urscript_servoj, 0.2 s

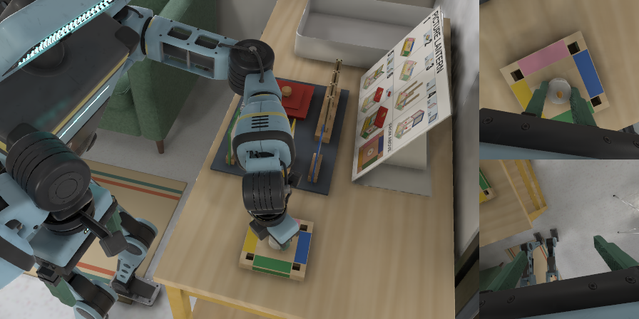R joints 151 59 -89 125 -60 104 -111, 365 -257 292, 0 0 -100, 0 -100 0, 110. L joints 114 9 -95 78 76 -92 130, 562 44 39, 12 20 -97, 87 -49 0, 36. Torso joints 379. Base. Camera 695 -487 904, -26 61 -75, 92 39 0
servoj([2.6318, 1.0359, -1.5512, 2.1734, -1.0460, 1.8074, -1.9370]) # right
rq_move(0) # right
servoj([1.9877, 0.1626, -1.6521, 1.3608, 1.3227, -1.6062, 2.2740]) # left
rq_move(171) # left
set_torso([0.379])
set_base([0.000, 0.000, 0.0000])

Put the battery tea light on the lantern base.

servoj([1.9859, 0.1623, -1.6523, 1.3596, 1.3238, -1.6046, 2.2720]) # left
rq_move(254) # left
